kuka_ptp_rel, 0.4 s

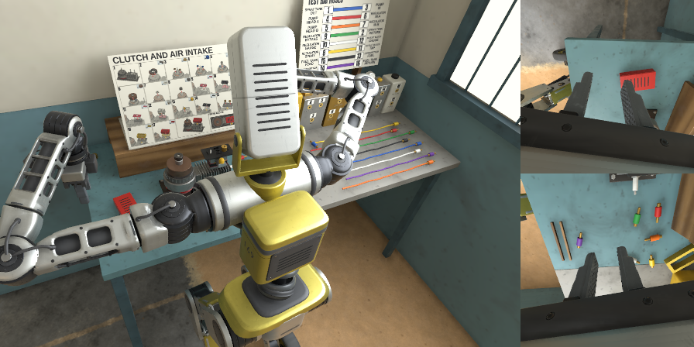R joints 115 53 -92 125 -67 96 158, 327 -182 970, 0 0 -100, 100 9 0, 27. L joints 101 91 -73 125 -73 113 -68, 286 375 976, 0 0 -100, 97 -26 0, 38. Torso joints 305. Base. Camera -461 362 1696, 60 -42 -68, -49 -87 10

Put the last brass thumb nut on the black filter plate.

R: PTP_REL {A1 -0.14, A2 -0.11, A3 -0.09, A4 -0.28, A5 -0.11, A6 -0.02, A7 -0.19}
L: PTP_REL {A1 -0.12, A2 -0.22, A3 -0.10, A4 -0.23, A5 -0.14, A6 -0.06, A7 -0.04}
SET_base({forward 21.1, left 0.0, turn_left 0.00})
